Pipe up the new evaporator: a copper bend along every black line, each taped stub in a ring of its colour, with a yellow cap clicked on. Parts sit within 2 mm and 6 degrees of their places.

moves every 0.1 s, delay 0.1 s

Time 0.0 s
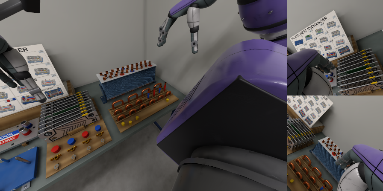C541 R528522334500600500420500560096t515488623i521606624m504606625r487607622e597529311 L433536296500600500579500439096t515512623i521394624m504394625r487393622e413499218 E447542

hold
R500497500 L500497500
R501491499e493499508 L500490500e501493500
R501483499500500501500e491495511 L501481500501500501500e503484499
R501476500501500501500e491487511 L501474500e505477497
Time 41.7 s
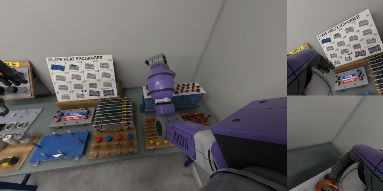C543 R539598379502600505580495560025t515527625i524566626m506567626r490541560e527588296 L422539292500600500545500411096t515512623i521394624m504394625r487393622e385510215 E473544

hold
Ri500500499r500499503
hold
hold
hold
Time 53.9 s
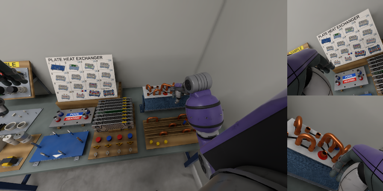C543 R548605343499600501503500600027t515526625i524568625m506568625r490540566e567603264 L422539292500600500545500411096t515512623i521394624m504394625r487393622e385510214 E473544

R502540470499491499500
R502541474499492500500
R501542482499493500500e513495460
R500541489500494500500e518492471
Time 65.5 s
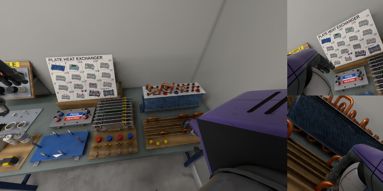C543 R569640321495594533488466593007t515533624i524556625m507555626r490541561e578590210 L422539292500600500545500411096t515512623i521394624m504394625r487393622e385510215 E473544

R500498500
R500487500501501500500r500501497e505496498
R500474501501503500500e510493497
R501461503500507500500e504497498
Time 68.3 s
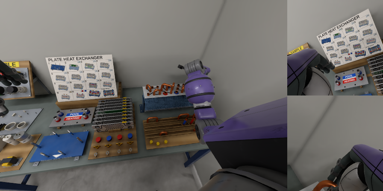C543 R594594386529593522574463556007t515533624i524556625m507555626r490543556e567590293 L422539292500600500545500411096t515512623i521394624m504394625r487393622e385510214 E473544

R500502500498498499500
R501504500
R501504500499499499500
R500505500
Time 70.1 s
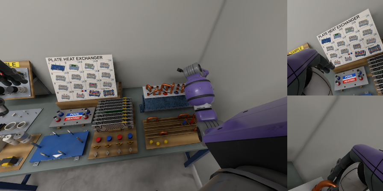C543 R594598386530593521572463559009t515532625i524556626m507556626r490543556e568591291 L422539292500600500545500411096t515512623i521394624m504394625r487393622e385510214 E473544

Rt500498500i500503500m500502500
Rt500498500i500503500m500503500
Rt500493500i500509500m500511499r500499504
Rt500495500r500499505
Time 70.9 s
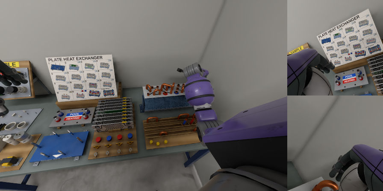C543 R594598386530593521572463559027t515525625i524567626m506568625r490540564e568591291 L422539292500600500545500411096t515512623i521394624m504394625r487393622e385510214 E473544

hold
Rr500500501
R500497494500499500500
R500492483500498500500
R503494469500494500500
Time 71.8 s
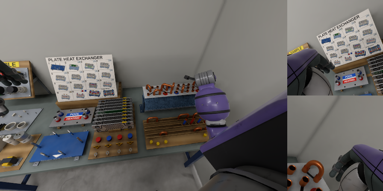C543 R596599367524593527558464573027t515525625i524568626m506568625r490540566e578598266 L422539292500600500545500411096t515512623i521394624m504394625r487393622e385510215 E473544

R509521462499481500500
R509522463500481500500e523490439
R509522465500481501500
R508522465500481501500
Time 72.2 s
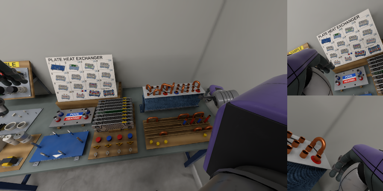C543 R600608350515593532535464586027t515525625i524568626m506568625r490540566e588595240 L422539292500600500545500411096t515512623i521394624m504394625r487393622e385510214 E473544

R508523464499481501500
R509524464499481501500
R509525463500481501500
R508528464500481502500
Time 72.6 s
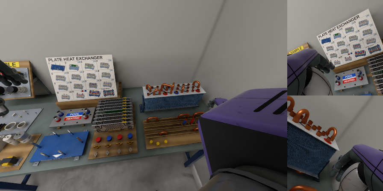C543 R603618335505594534509465593027t515525625i524568626m506568625r490540566e600579219 L422539292500600500545500411096t515512623i521394624m504394625r487393622e385510214 E473544

R507531467500482502500
R507531476499487501500
R506528489499493500500
R501518499
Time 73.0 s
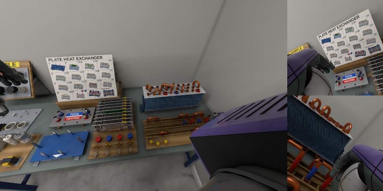C543 R606631323496594534488466593027t515525625i524568626m506568625r490540566e616554223 L422539292500600500545500411096t515512623i521394624m504394625r487393622e385510215 E473544

hold
hold
R500500500
hold
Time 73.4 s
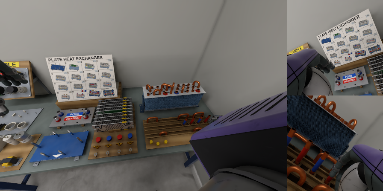C543 R606634323496594534488466593027t515525625i524568626m506568625r490540566e616554224 L422539292500600500545500411096t515512623i521394624m504394625r487393622e385510215 E473544

R500500501
hold
hold
R499500500
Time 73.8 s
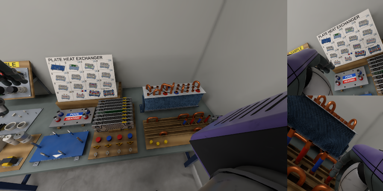C543 R606634323496594534488466593027t515525625i524568626m506568625r490540566e616554224 L422539292500600500545500411096t515512623i521394624m504394625r487393622e385510214 E473544

R499500501
hold
hold
hold
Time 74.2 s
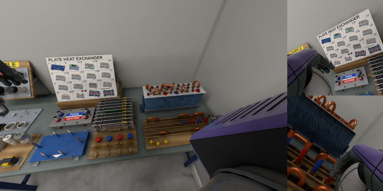C543 R606634323496594534488466593027t515525625i524568626m506568625r490540566e616555224 L422539292500600500545500411096t515512623i521394624m504394625r487393622e385510214 E473544

R500511504t500506500i500494500m500495500
R500520507500501501500
R500516506t500505500i500494500m500495500
R500507502t500505500i500494500m500495500
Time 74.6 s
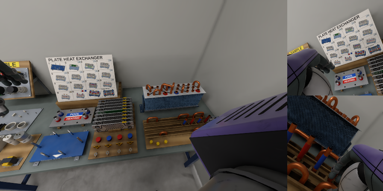C544 R606639325495594534489466593017t515531625i524562626m506563625r490540566e616558228 L422539292500600500545500411096t515512623i521394624m504394625r487393622e385510214 E473544

R500502500t500505500i500494500m500495500
Rt500505500i500494500m500495500
Rt500501500i500497500m500495500
Rt500502499i499497499m500499500
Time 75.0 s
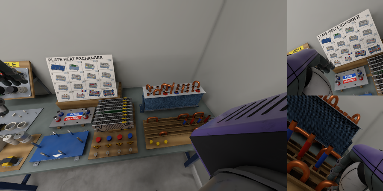C543 R606640325495594534489466593009t515533625i525557626m506558626r490540566e616558228 L422539292500600500545500411096t515512623i521394624m504394625r487393622e385510214 E473544

Rt501507498i499496498m500499499r500500499
Rt501512496i499494498m500497498r500500497
Rt501513496i499494498m500496498
Ri498493498m500495498r500500497
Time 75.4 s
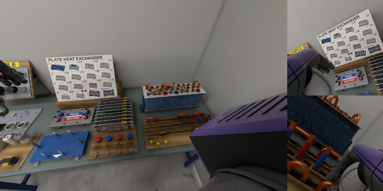C543 R606640325495594534489466593008t515535624i525557626m506558625r490540563e616558228 L422539292500600500545500411096t515512623i521394624m504394625r487393622e385510214 E473544

Rr500500497
R501500499
Rr500500497
hold
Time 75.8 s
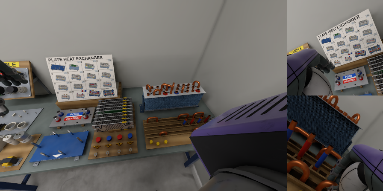C543 R606640325495594534489466593007t515535624i524557626m506558625r490540560e616558228 L422539292500600500545500411096t515512623i521394624m504394625r487393622e385510214 E473544

Rr500501497
hold
R500493500
R500479500r500501498
R499465502
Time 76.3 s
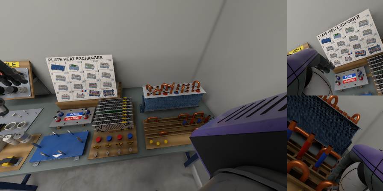C544 R606638325495594534489466593007t515535624i524557626m506558625r490541557e616557226 L422539292500600500545500411096t515512623i521394624m504394625r487393622e385510214 E473544

R497452506
R493448514e493505486
R489453522e493515497
R484458531501500500500e497518513
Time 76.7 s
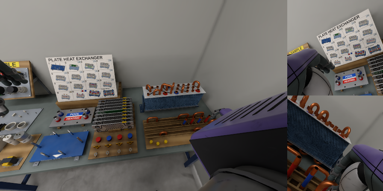C543 R604618329495594534489466593007t515535624i524557626m507558625r490542556e614558221 L422539292500600500545500411096t515512623i521394624m504394625r487393622e385510215 E473544

R481465538e500520526
R479471542501500500500e502518537
R477473544
R477474544501500500500
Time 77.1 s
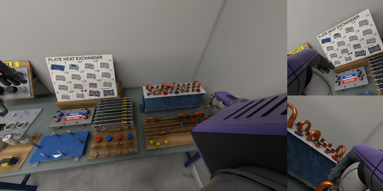C543 R595603346495594535489465593007t515535624i524557626m507558625r490542556e615565236 L422539292500600500545500411096t515512623i521394624m504394625r487393622e385510214 E473544

R478476545501500500500
R478479547
R478482548501500500500
R479488548
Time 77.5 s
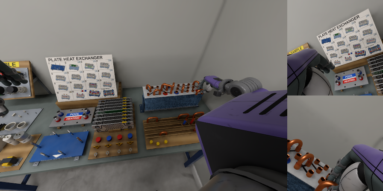C543 R586593366495593535489464593007t515535624i524557626m507558625r490542556e615564259 L422539292500600500545500411096t515512623i521394624m504394625r487393622e385510214 E473544

R481495549502500500500
R485502542e495480542
R491508528
R495509513
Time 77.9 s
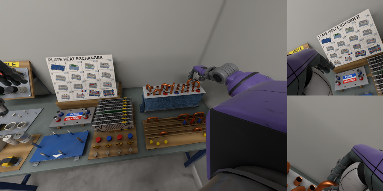C544 R579591385496593537489463592007t515535624i524557626m507558625r490542556e613556277 L422539292500600500545500411096t515512623i521394624m504394625r487393622e385510214 E473544

hold
R499502500
hold
R500501500t503511497r500501500
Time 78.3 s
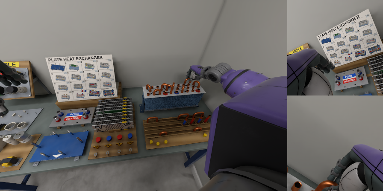C543 R578593387495593537489463592007t515535624i524557626m507558625r490542556e613556278 L422539292500600500545500411096t515512623i521394624m504394625r487393622e385510214 E473544

R500502500500501501500
R499504500500502502500
R498505500501503503500
R499504500
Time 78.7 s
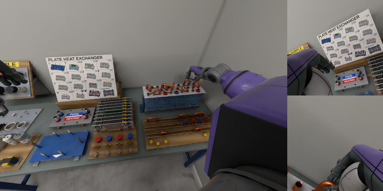C543 R577594387494593537491462592007t515535625i524557626m507558625r490543556e612559278 L422539292500600500545500411096t515512623i521394624m504394625r487393622e385510214 E473544

R499505500
R500505500
R500505500
R500505500
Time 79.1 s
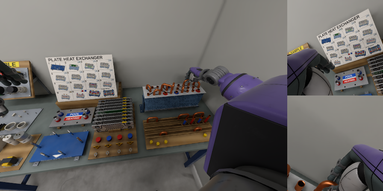C543 R577596387494592538493462592007t515535624i524557626m507558625r490543556e611560277 L422539292500600500545500411096t515512623i521394624m504394625r487393622e385510214 E473544

R500504500
R500503500
R500503500
hold
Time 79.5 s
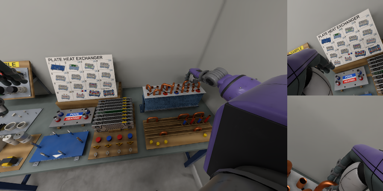C543 R577598387494592538493461592007t515535624i524557626m507558625r490543556e611561277 L422539292500600500545500411096t515512623i521394624m504394625r487393622e385510214 E473544

hold
Rt501510497i499494498
Rt500505499i500497499m500498499
Rt500499500i500501500m500501500
hold
Rt500498500i499502500m500502500
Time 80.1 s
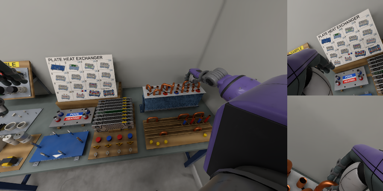C543 R577598387494592538493462592010t515534625i524558626m507559625r490543556e611561277 L422539292500600500545500411096t515512623i521394624m504394625r487393622e385510214 E473544

Rt501498500i500502500m500502500
Rt501496500i500504500m500504500
Rt500492500i500510500m500508500r500498504
Rt500494500i500508499r500499505
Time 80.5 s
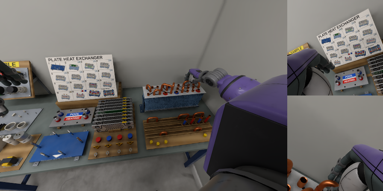C543 R577598387494592538493462592016t515530625i524561626m507562625r490543556e611561277 L422539292500600500545500411096t515512623i521394624m504394625r487393622e385510214 E473544

Rr500499505
Rr500499506
hold
Rr500499504
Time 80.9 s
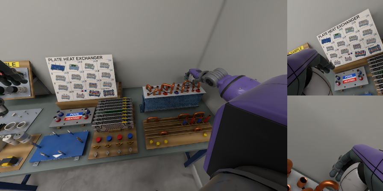C543 R577598387494592538493462592027t515526625i524568625m507568625r490541563e611561277 L422539292500600500545500411096t515512623i521394624m504394625r487393622e385510214 E473544

hold
hold
R501497492499500500500
R503492481
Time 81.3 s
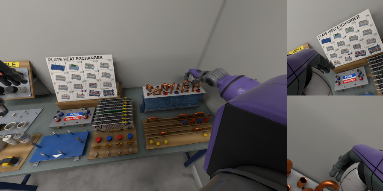C544 R577598386494592538493462592028t515525625i524568625m507568625r490540566e611561276 L422539292500600500545500411096t515512623i521394624m504394625r487393622e385510214 E473544

R505493467497500500500
R507499455494500499500
R507507450492499498500
R507515452491499498500
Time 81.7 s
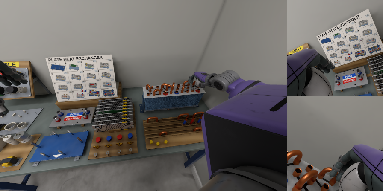C543 R580597368495595531492469595028t515525625i524568625m507568625r490540566e615563262 L422539292500600500545500411096t515512623i521394624m504394625r487393622e385510214 E473544

R507523454491499498500
R507527455490499499500
R507529456490498499500e502497469
R507530458490498498500e502495471
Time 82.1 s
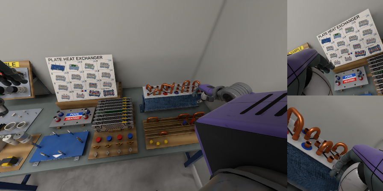C543 R583608348496598517490482598028t515525625i524568625m507568625r490540566e616564246 L422539292500600500545500411096t515512623i521394624m504394625r487393622e385510214 E473544

R506531458490499498500e500496473
R506532457490499498500e499496472
R505531462492499499500e498496476
R506535466493499499500
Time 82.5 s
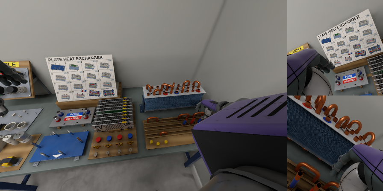C543 R586622330499600504488496599028t515525625i524568625m507568625r490540566e615562234 L422539292500600500545500411096t515512623i521394624m504394625r487393622e385510214 E473544

R504532477495500499500
R502525489497500499500
R500515497
hold
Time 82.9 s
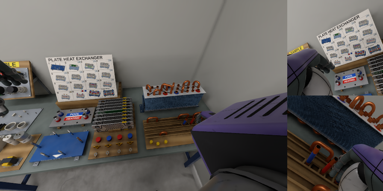C543 R587633323500600499487501599028t515525625i524568625m507568625r490540566e614564231 L422539292500600500545500411096t515512623i521394624m504394625r487393622e385510214 E473544

R500501500
hold
Rt500502500i500499500m500499500
R500508501t500506500i500495500m500495500
R501519502
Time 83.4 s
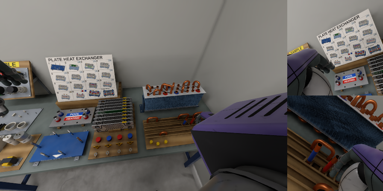C543 R587635323500600499487501599024t515527625i524567625m507567625r490540566e613565232 L422539292500600500545500411096t515512623i521394624m504394625r487393622e385510214 E473544

R501519502501501500500t500505500i500495500m500495500
R501509501t500505500i500495500m500495500
Rt500505500i500495500m500495500
R500500500t500505500i500495500m500494500
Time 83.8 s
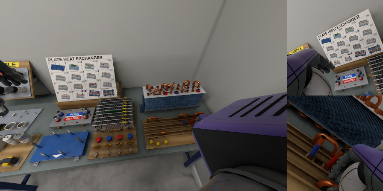C543 R587640324500600500488500599011t515534625i524560625m507560626r490540566e612568232 L422539292500600500545500411096t515512623i521394624m504394625r487393622e385510214 E473544

Rt500501500i500495500m500494500
Rt500504499i499499500m500498499
Rt501509497i499498499m499498498r500500498
Rt501514495i499497498m499497497r500500497
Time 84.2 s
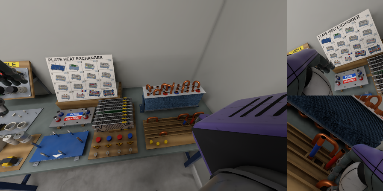C543 R587640324500600500488500599009t515534625i524559626m507558626r490540566e612568232 L422539292500600500545500411096t515512623i521394624m504394625r487393622e385510214 E473544

Ri499495498m499495498r500500497
R500492500i499493498m500494498r500500497
R500480500500499501500t501510497m500493497r500500497
R500467502500493500500r500500497
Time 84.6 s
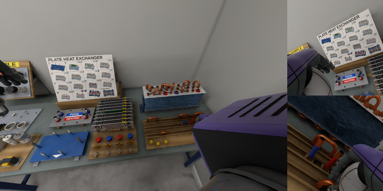C543 R587636324500600500488500599008t515536624i524559626m506559626r490540561e613566231 L422539292500600500545500411096t515512623i521394624m504394625r487393622e385510214 E473544

R500458504500487500500e515470507
R500456510500484500500t501511497i499494498r500501497e511478509
R500460515500483500500e506491511
R499465521501482501500e504498518
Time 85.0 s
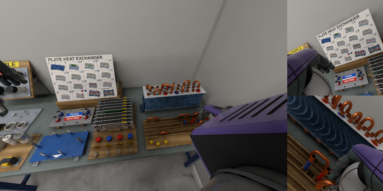C543 R587618328500600500466500594008t515536624i524558626m507558625r490541558e618557235 L422539292500600500545500411096t515512623i521394624m504394625r487393622e385510214 E473544

R499470525501482501500r500501498e505495527
R499474529500482500500e506491535
R499479531500483500500e504491540
R499480533501483501500e502490540
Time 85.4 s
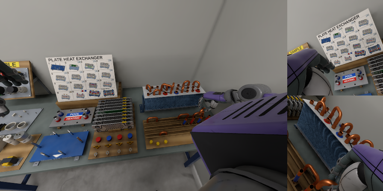C543 R587606340499600501443499582008t515536624i524558626m507558625r490542556e620554249 L422539292500600500545500411096t515512623i521394624m504394625r487393622e385510214 E473544

R500482533501483501500
R499481535501483500500
R499481535501482500500
R499482535500482500500
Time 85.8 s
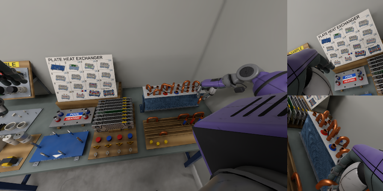C543 R587598354498600501423497564008t515536624i524558626m507558625r490542556e619548268 L422539292500600500545500411096t515512623i521394624m504394625r487393622e385510214 E473544

R499482537500483501500
R499484539501484501500
R500488539501485500500e469445559
R500496533501490499500e467460549
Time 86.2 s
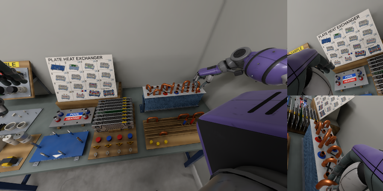C543 R587591370497600501410497543008t515536624i524558626m507558625r490542556e610529291 L422539292500600500545500411096t515512623i521394624m504394625r487393622e385510214 E473544

R496506523501495500500
R498508511
hold
hold
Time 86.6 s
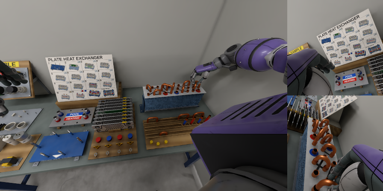C544 R586593377497600501408497539008t515536624i524558626m507558625r490542556e603525300 L422539292500600500545500411096t515512623i521394624m504394625r487393622e385510214 E473544

hold
hold
R500502500501500502500
R501503500501500504500
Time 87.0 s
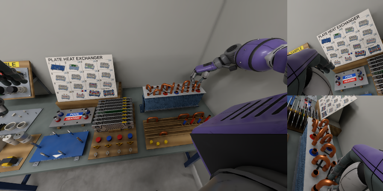C543 R586594377495600502408495539008t515536624i524558626m507558625r490542556e603526300 L422539292500600500545500411096t515512623i521394624m504394625r487393622e385510214 E473544

R502504499500500504500
R501504500
R500505500
R500505500
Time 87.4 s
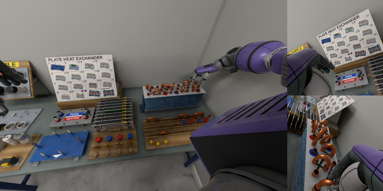C543 R586596376492600502408492539008t515536624i524558626m507558625r490542556e603527301 L422539292500600500545500411096t515512623i521394624m504394625r487393622e385510214 E473544

R500505500
R500505500
R500504500
R500503500
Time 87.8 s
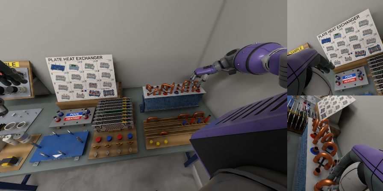C543 R586598376492600502408492539008t515536624i524558626m507558625r490542556e602527302 L422539292500600500545500411096t515512623i521394624m504394625r487393622e385510214 E473544

hold
hold
Rt500510497m499495498r500501500
Rt500504499i500497499m500498499
Rt500499500i500501500m501500500r500499500
